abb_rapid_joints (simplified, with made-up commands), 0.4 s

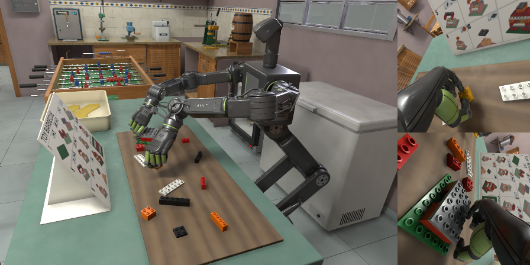R joints 79 15 -82 68 70 -46 -29, 647 21 19, 45 -11 -88, 26 97 1, 28, tips 16 17 108, 16 77 109, 6 43 74, -10 40 65, -21 39 59. L joints 106 51 -114 93 62 -76 92, 571 355 49, 0 -1 -100, -71 -71 1, 8, tips 17 -30 106, 18 -62 107, 6 -44 66, -10 -42 59, -21 -40 53. Torso joints 344. Base. Camera 606 1221 581, -19 -89 -42, -98 19 4
T_ROB_R: MoveAbsJ [79.3,15.1,-81.6,68.2,69.5,-46.2,-28.5], v10, fine, tool0;
T_ROB_R: g_MoveTo 28.3;
T_ROB_R: Set_thumb [15.7,16.8,108.2];
T_ROB_R: Set_index [15.8,76.9,109.2];
T_ROB_R: Set_middle [6.4,43.3,73.9];
T_ROB_R: Set_ring [-9.9,40.1,65.4];
T_ROB_R: Set_little [-20.9,39.1,59.4];
T_ROB_L: MoveAbsJ [106.2,51.4,-114.3,92.9,61.9,-76.2,92.2], v10, fine, tool0;
T_ROB_L: g_MoveTo 8.1;
T_ROB_L: Set_thumb [17.0,-29.9,106.4];
T_ROB_L: Set_index [17.9,-61.8,107.4];
T_ROB_L: Set_middle [6.2,-44.2,65.8];
T_ROB_L: Set_ring [-9.8,-42.0,58.9];
T_ROB_L: Set_little [-21.2,-40.2,53.4];
Set_torso [344.2];
Set_base [0.0,0.0,0.0];

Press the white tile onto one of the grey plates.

T_ROB_R: MoveAbsJ [80.6,14.5,-80.7,66.7,70.9,-47.4,-30.4], v50, fine, tool0;
T_ROB_R: g_MoveTo 26.4;
T_ROB_R: Set_thumb [16.2,18.1,106.2];
T_ROB_R: Set_index [16.6,75.6,108.1];
T_ROB_R: Set_middle [6.4,43.7,75.0];
T_ROB_R: Set_ring [-9.9,40.1,66.7];
T_ROB_R: Set_little [-21.1,39.1,60.5];
T_ROB_L: g_MoveTo 5.9;
T_ROB_L: Set_thumb [16.9,-30.7,105.6];
T_ROB_L: Set_index [18.4,-58.7,105.9];
T_ROB_L: Set_middle [6.2,-44.3,65.3];
T_ROB_L: Set_ring [-10.0,-42.1,58.3];
T_ROB_L: Set_little [-20.8,-40.6,53.1];
Set_base [-0.1,0.1,0.0];
